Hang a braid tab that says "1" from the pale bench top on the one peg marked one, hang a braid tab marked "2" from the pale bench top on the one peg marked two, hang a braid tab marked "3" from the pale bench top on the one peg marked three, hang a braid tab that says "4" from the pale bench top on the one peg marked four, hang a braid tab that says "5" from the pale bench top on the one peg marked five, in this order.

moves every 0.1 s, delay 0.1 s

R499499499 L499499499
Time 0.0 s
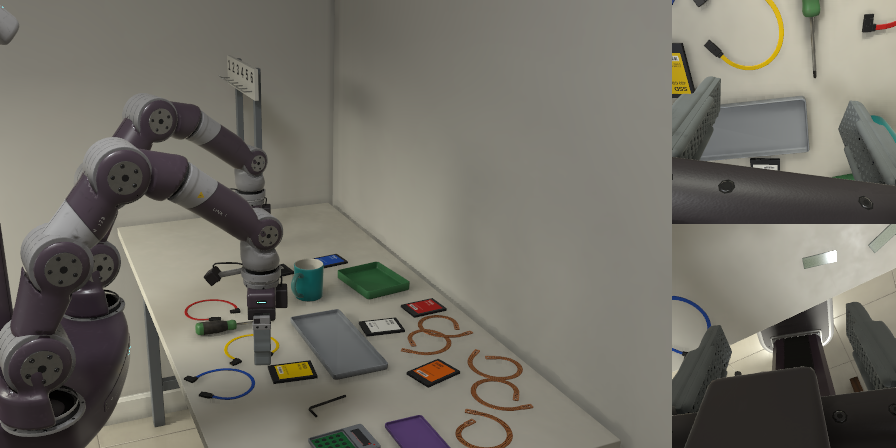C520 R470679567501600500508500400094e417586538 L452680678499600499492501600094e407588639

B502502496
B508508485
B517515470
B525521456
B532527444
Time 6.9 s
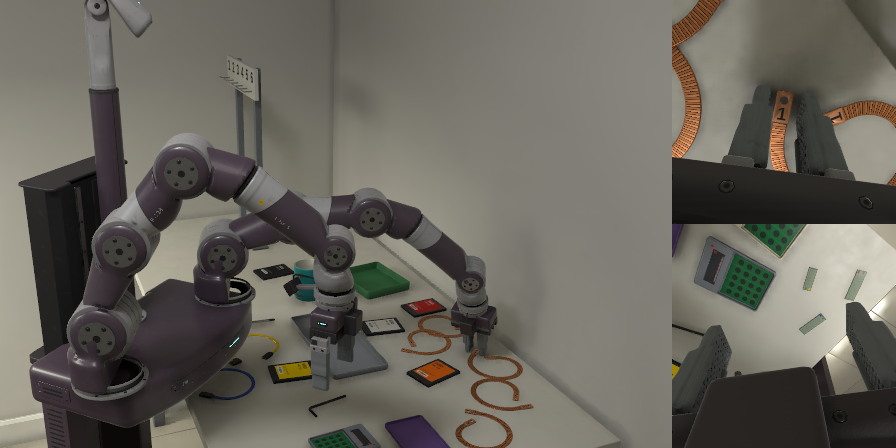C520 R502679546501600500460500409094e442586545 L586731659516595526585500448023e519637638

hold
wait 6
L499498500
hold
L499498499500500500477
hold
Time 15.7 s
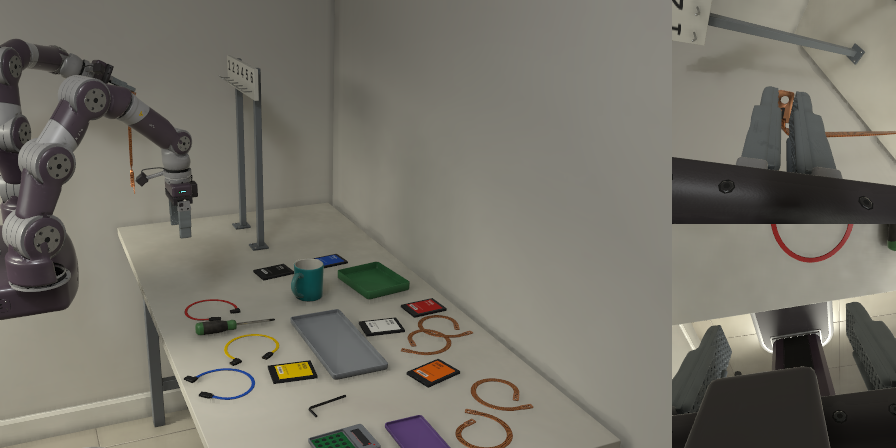C520 R403678719501600500540500408094e364586675 L353611816575548546468587463011e299576721

hold
hold
hold
hold
hold
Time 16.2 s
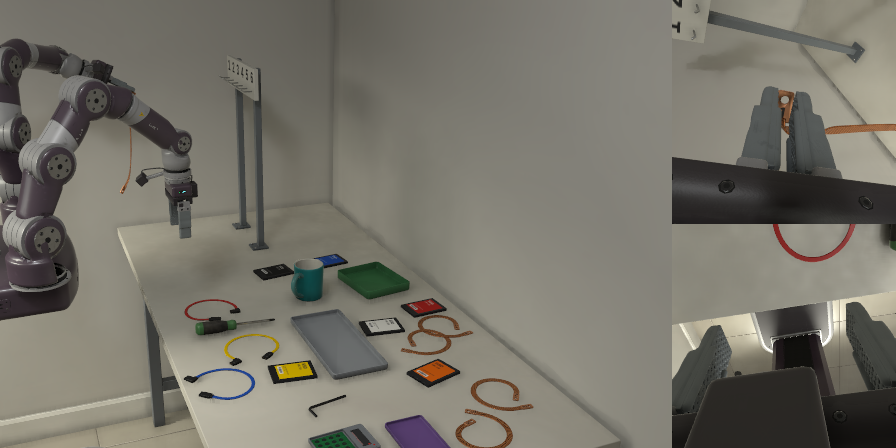C520 R403679719501600500540500408094e364586675 L353611816575548546467587462011e299576722

hold
hold
hold
hold
hold
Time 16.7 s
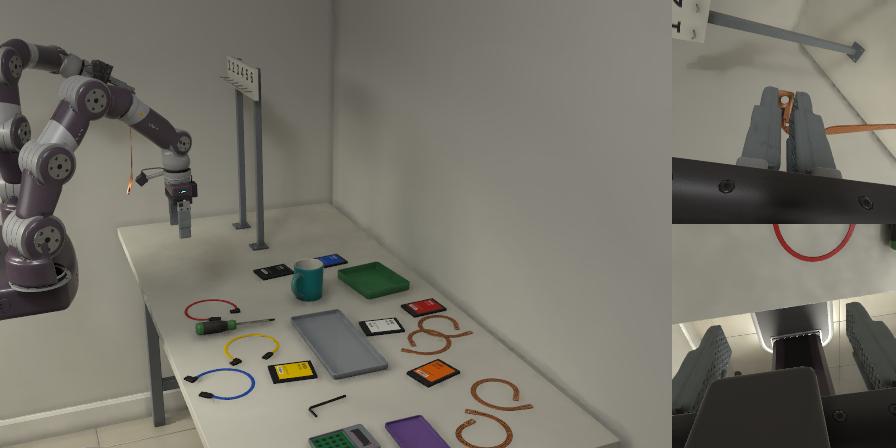C520 R403679719501600500540500408094e364586675 L353611816575548546467587462011e299576722

hold
hold
hold
hold
hold
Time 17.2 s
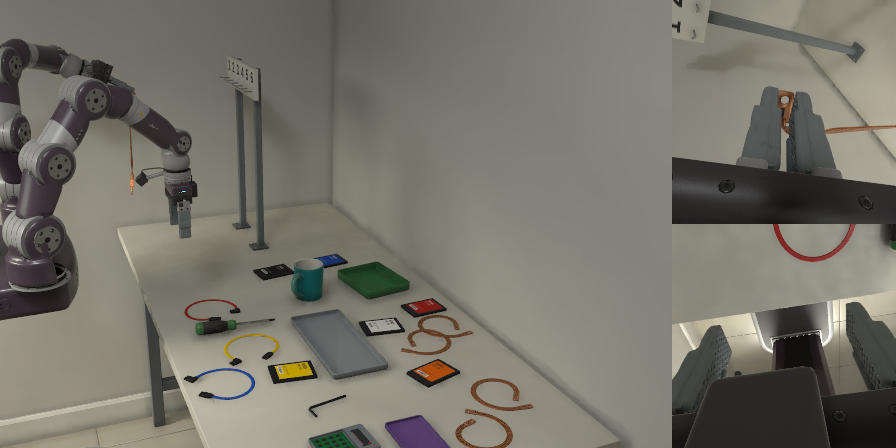C520 R403679719501600500540500408094e364586675 L353611816575548546467587462011e299576722

hold
hold
hold
L502498504499500499500
L506497511498500497500
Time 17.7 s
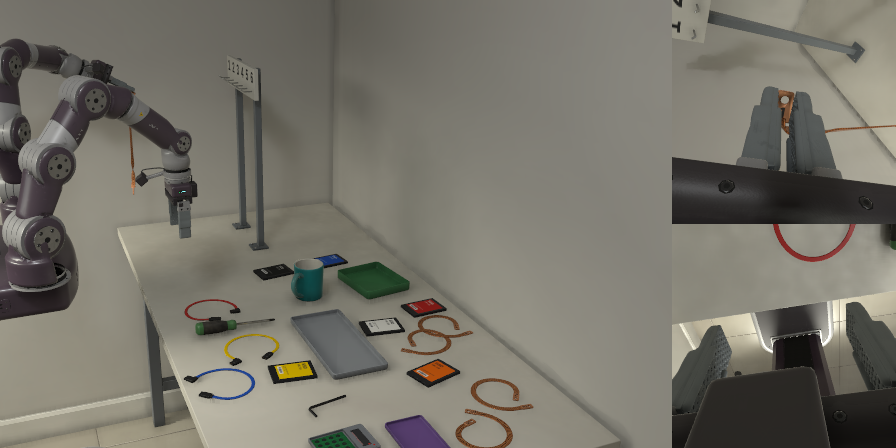C520 R403679719501600500540500408094e364586675 L353611816575548546467587462011e299576722

L510496519493497492500
L513495525487494487500
L515494530481491481500
L517493533478489477500
L518491536475489474500
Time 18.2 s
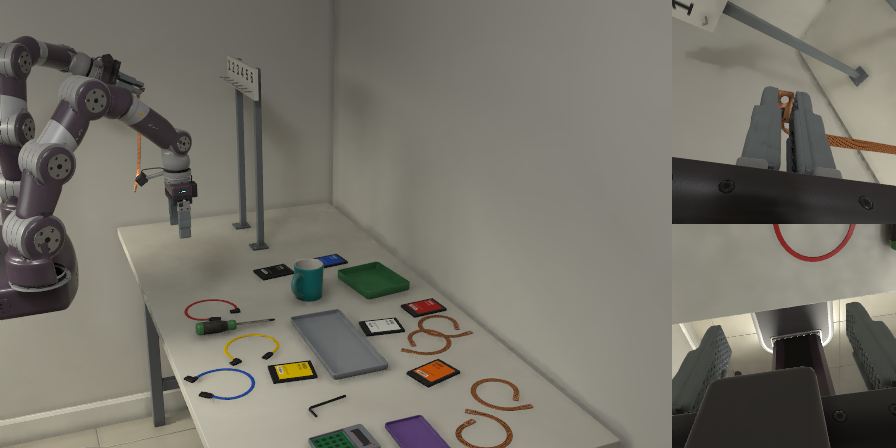C520 R403679719501600500540500408094e364586675 L359609827580543543486582444011e301575735

L519490537474489472500
L520490537474490472500
L521491536474492472500
L524491533474494472500
L527491530475496473500
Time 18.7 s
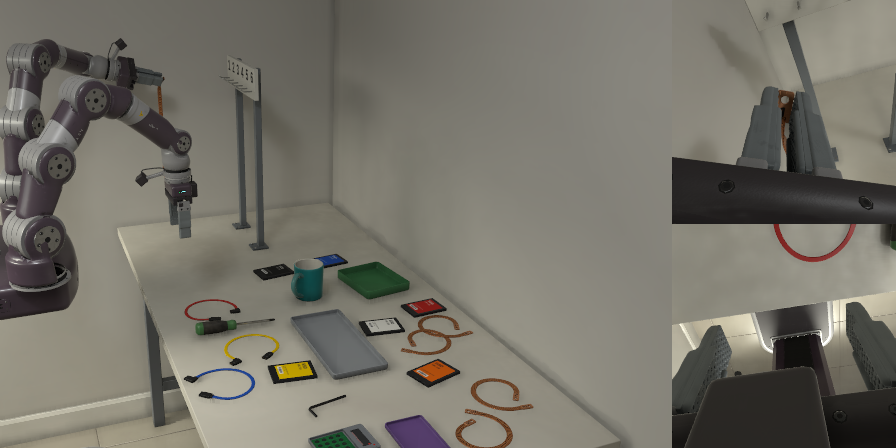C520 R403679719501600500540500408094e364586675 L370605848588523542530541414012e305579757

L529492525480499478500
L528494519487501484500
L523496512494501490500
L515497506
L507497501500500499500
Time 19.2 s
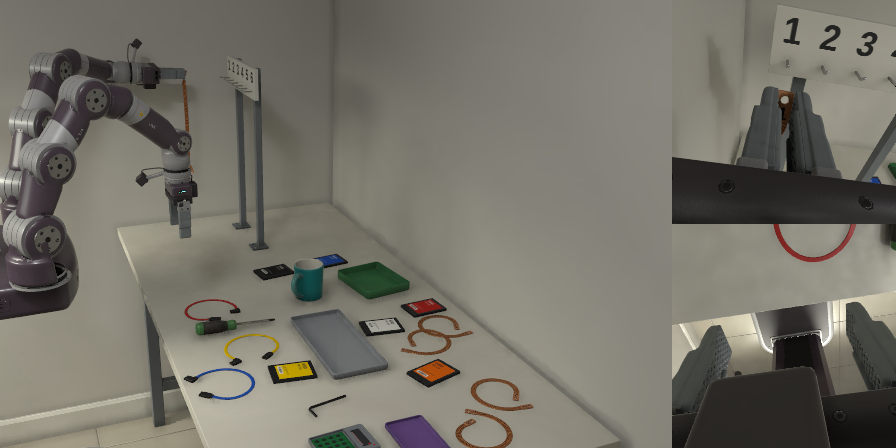C520 R404679719501600500540500408094e364585675 L385603861592506538538501408011e312587773

L501497499
hold
hold
hold
hold
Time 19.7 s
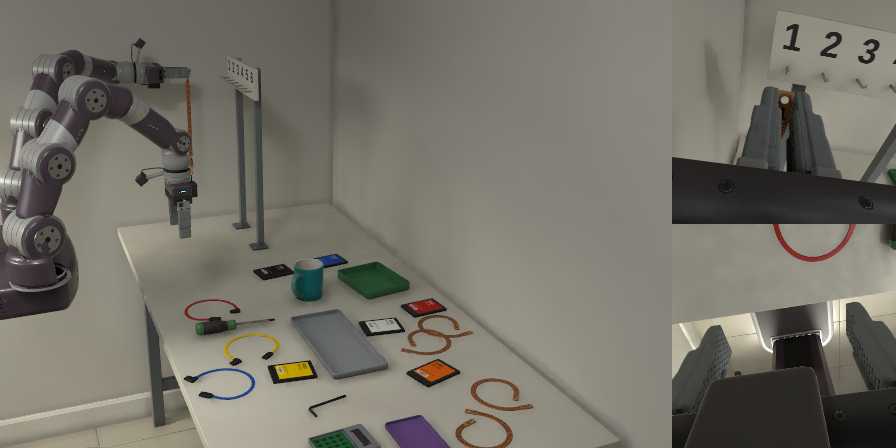C520 R403679719501600500540500408094e364585675 L387603862592505538538500408011e313588774

hold
hold
hold
hold
hold
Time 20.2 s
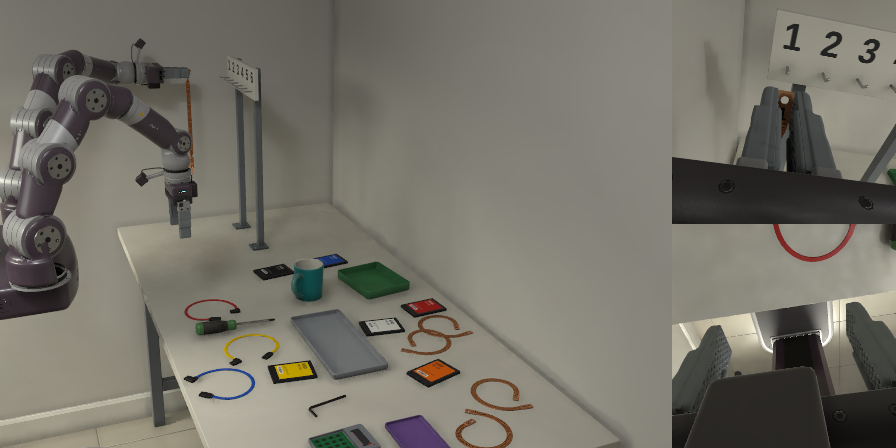C520 R403679719501600500540500408094e364585675 L387603862592505538538500408011e313588774

hold
hold
hold
L499498498
hold
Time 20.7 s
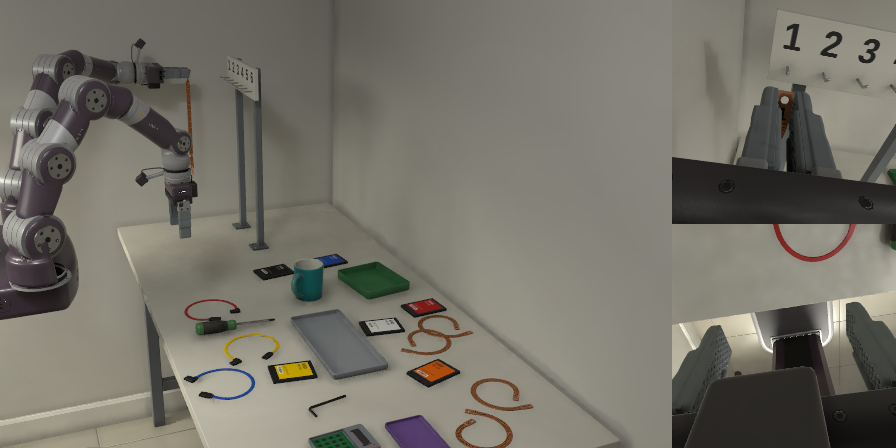C520 R404679719501600500540500408094e364585675 L387603862592505538538500408011e313588774

hold
L499499498
hold
hold
hold
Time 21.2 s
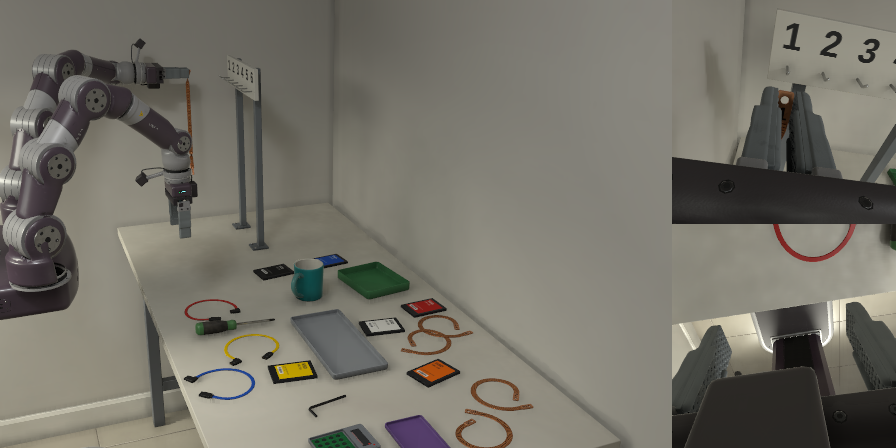C520 R404679719501600500540500408094e364585675 L387603862592505538538500408011e313588774

hold
L503500499
L509503501
L517508504
L523511506499500500500
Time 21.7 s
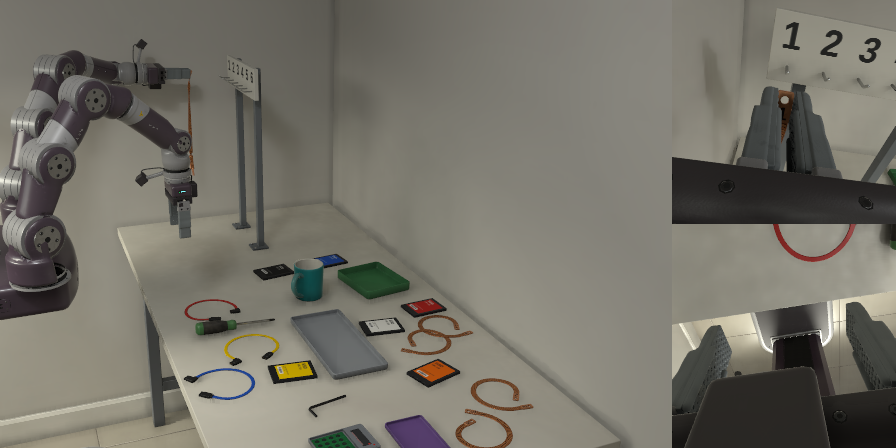C520 R403679719501600500540500408094e364585675 L388604862592505538538500408011e314589775

L526513507
L526512506501500499500
L519508504
L511504502
L505500500
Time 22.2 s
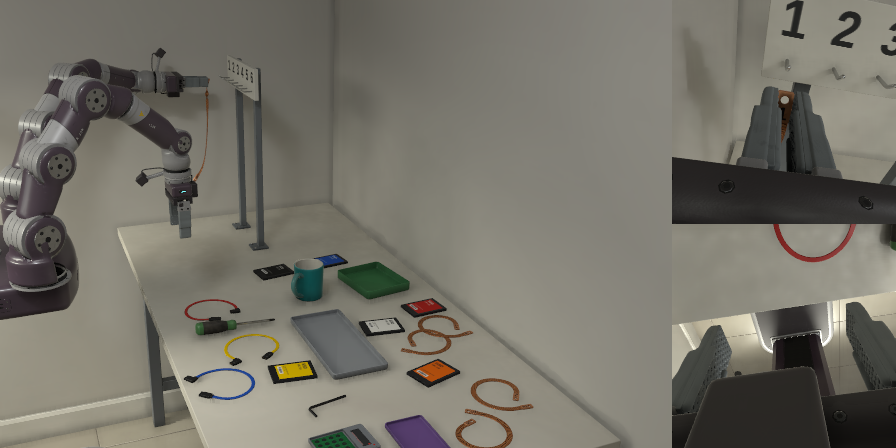C520 R404679719501600500540500408094e364585675 L402611866593505538538500407011e321595782

hold
hold
L499499498
hold
hold
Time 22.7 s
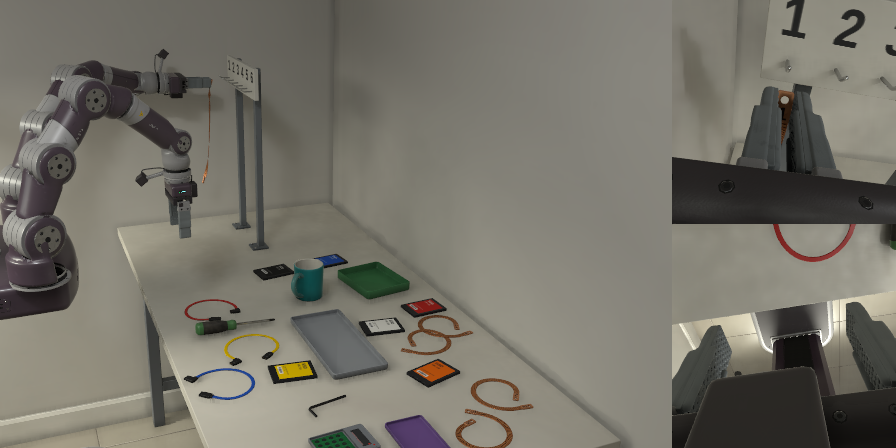C520 R403679719501600500540500408094e364585675 L403611867592505538538500407011e321596782

hold
hold
hold
hold
hold
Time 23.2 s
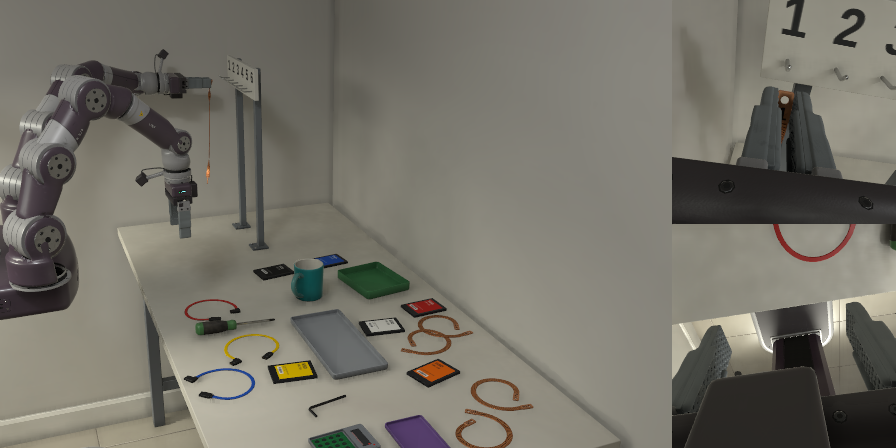C520 R404679719501600500540500408094e364585675 L403611867592505538538500407011e321596782

hold
hold
hold
hold
hold
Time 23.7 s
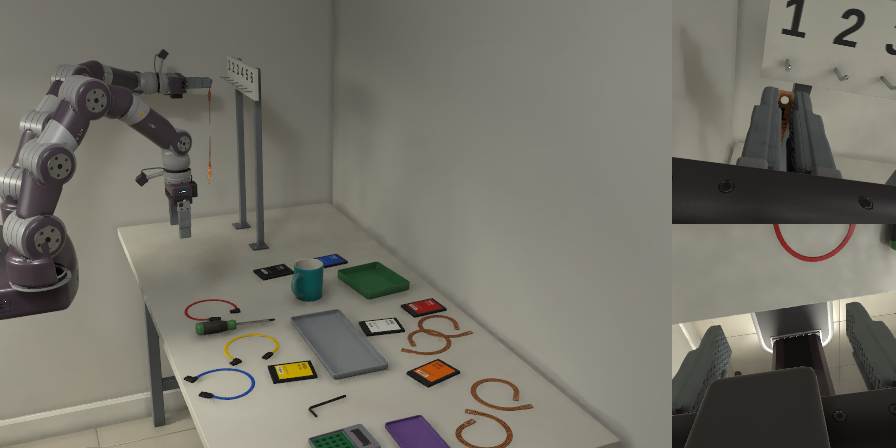C520 R404679719501600500540500408094e364585675 L403611867592505538538500407011e321596782

hold
hold
hold
hold
hold
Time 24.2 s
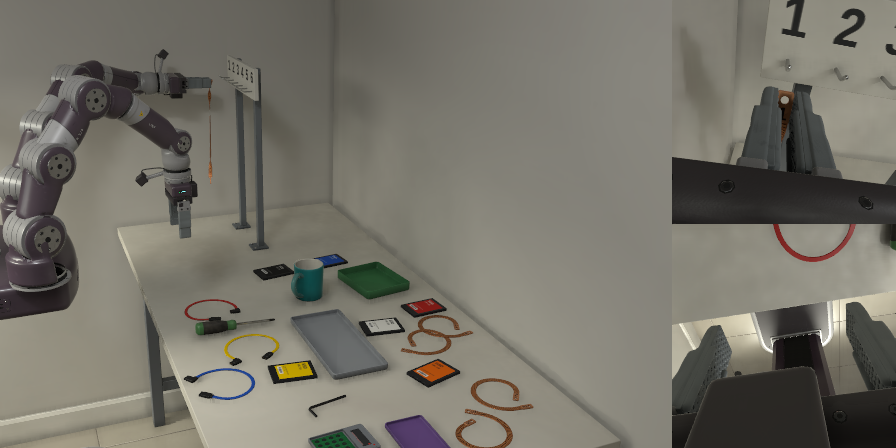C520 R404679719501600500540500408094e364585675 L403611867592505538538500407011e321596782

hold
hold
hold
hold
hold
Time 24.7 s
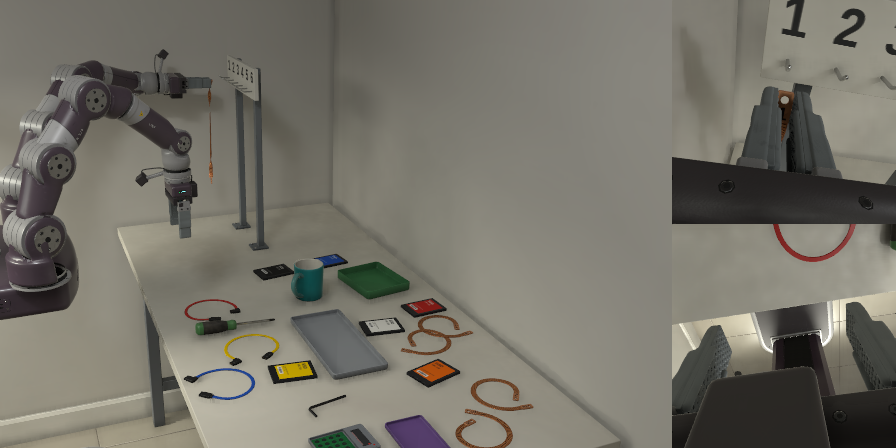C520 R404679719501600500540500408094e364585675 L403611867592505538538500407011e321596782

hold
hold
hold
hold
hold
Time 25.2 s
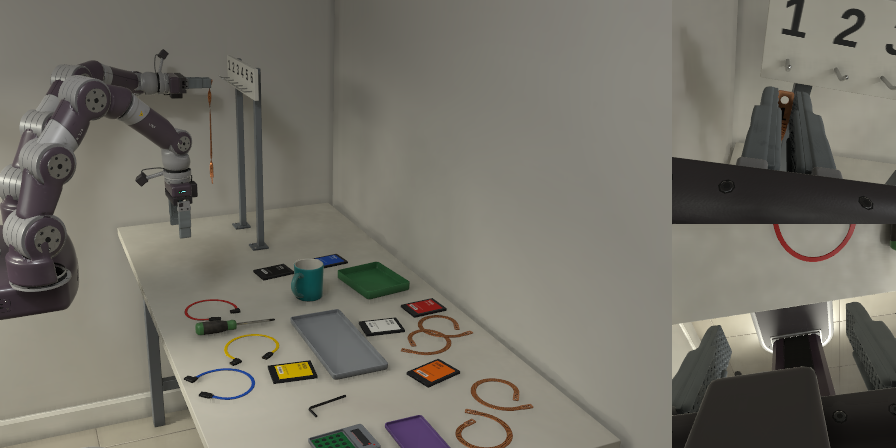C520 R404679719501600500540500408094e364585675 L403611867592505538538500407011e321596782

hold
hold
hold
hold
L502496499
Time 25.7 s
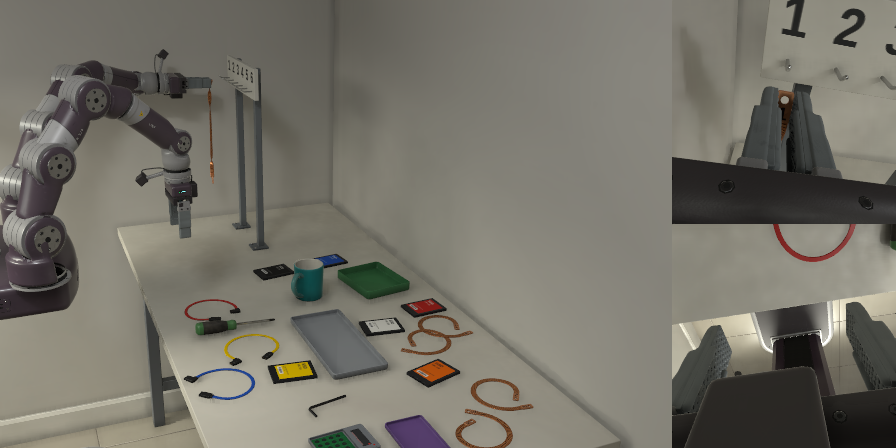C520 R404679719501600500540500408094e364585675 L403611867592505538538500407011e321596782

L504493500
L506490501
L507488501
L507489501500500500500
L506490501
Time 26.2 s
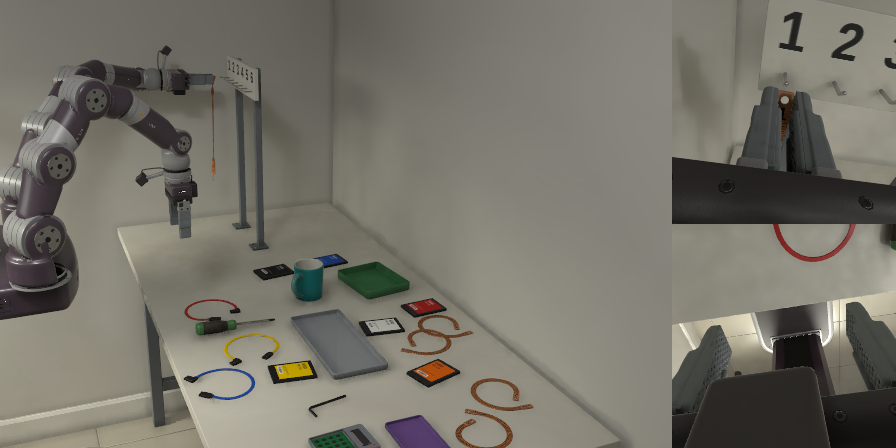C520 R404679719501600500540500408094e364585675 L405608868593505538538500407011e323597783

L505495501
L504499500
L504501500
L504502500
L504502500
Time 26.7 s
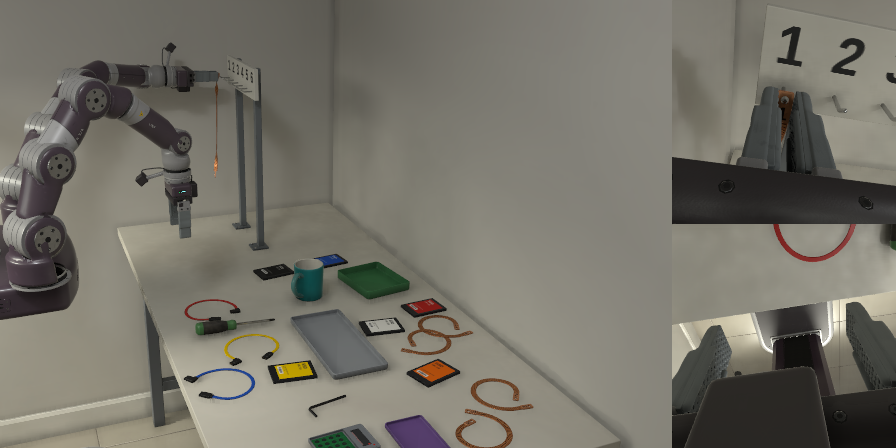C520 R403679719501600500540500408094e364585675 L409607869593505538538500407011e325599785

L504502500
L504502500
L503502500
L504501500
L504499500
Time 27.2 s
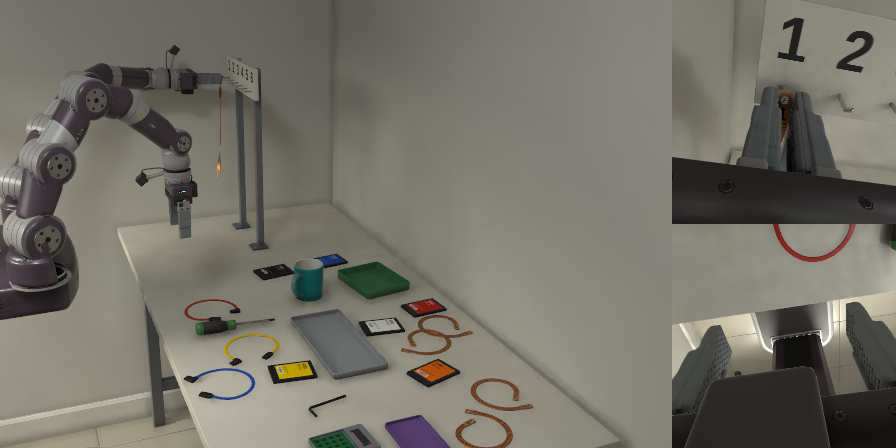C520 R404679719501600500540500408094e364585675 L411609870593505538538500407011e326601786

L504499500
L503499500
hold
hold
hold
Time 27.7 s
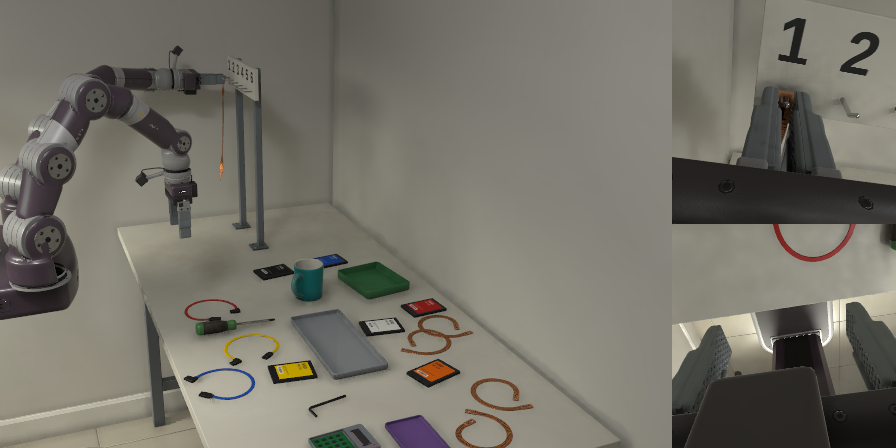C520 R403679719501600500540500408094e364585675 L413609871593505538538500407011e327602787

hold
hold
hold
hold
hold
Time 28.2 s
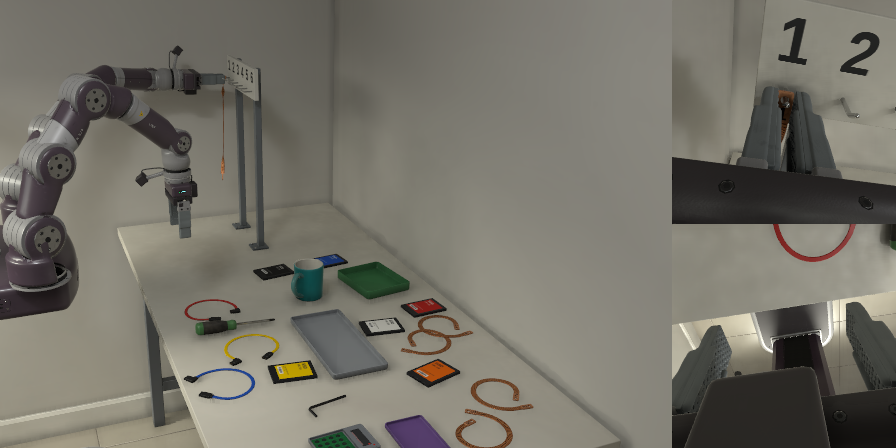C520 R403679719501600500540500408094e364585675 L413609871593505538538500407011e327602787

hold
hold
hold
hold
hold
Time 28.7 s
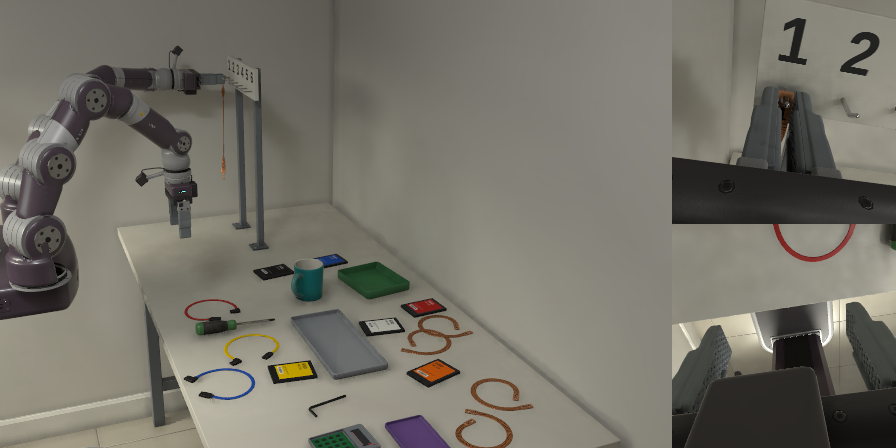C520 R403679719501600500540500408094e364585675 L413609871593505538538500407011e327602787

hold
hold
hold
hold
hold
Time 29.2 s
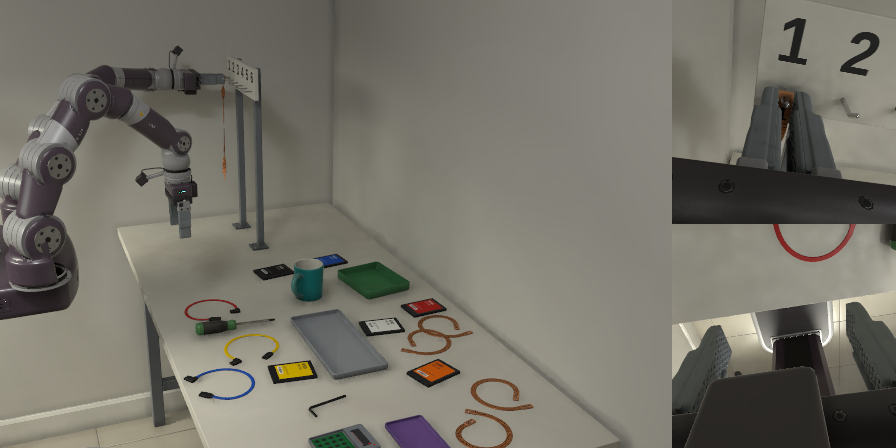C520 R403679719501600500540500408094e364585675 L413609871593505538538500407011e327602787

hold
hold
hold
hold
hold
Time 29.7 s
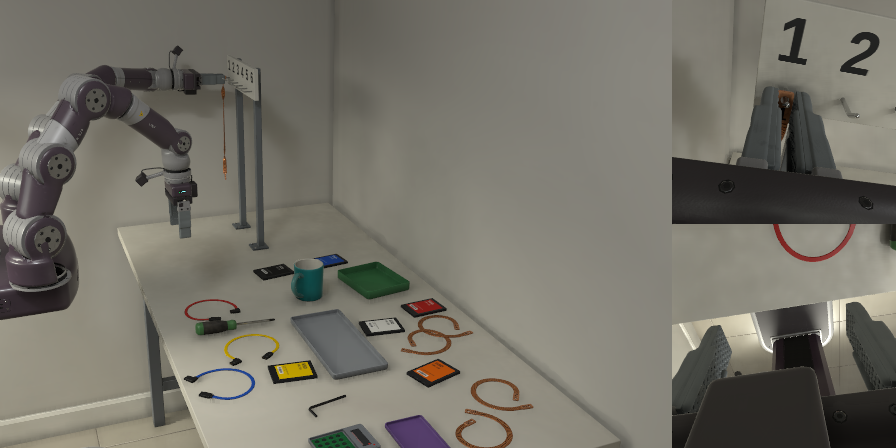C520 R403679719501600500540500408094e364585675 L413609871593505538538500407011e327602787

hold
hold
hold
L500499498500500500512
hold
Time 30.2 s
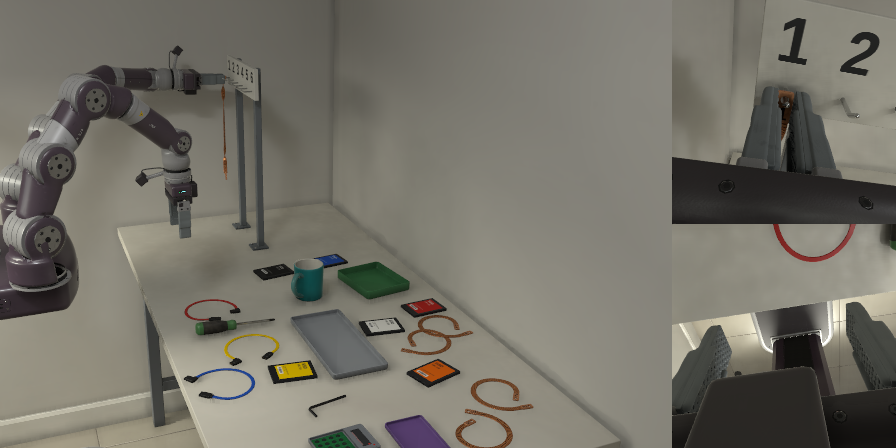C520 R403679719501600500540500408094e364585675 L413609871593505538538500407011e327602787

hold
hold
L497498498
L492497496
L485496492
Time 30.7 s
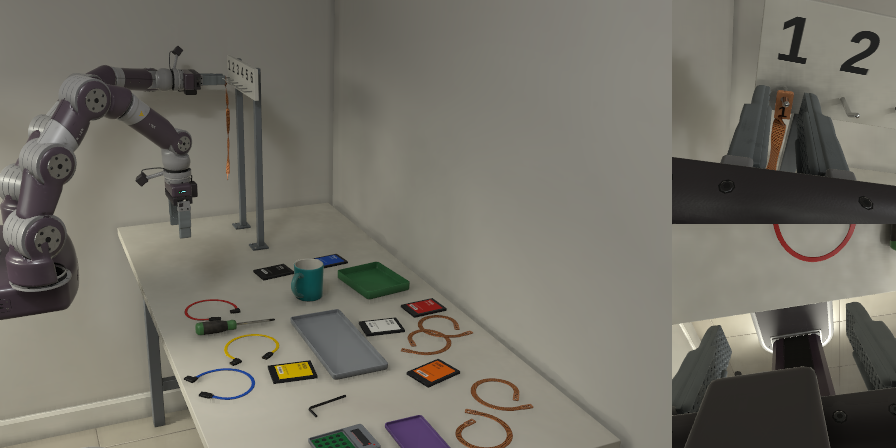C520 R404679719501600500540500408094e364585675 L413609871593505538538500407023e327602787

L475496488
L467498483501500502514
L463509474503500509500
L466521468507501517500
L480529468515505522500
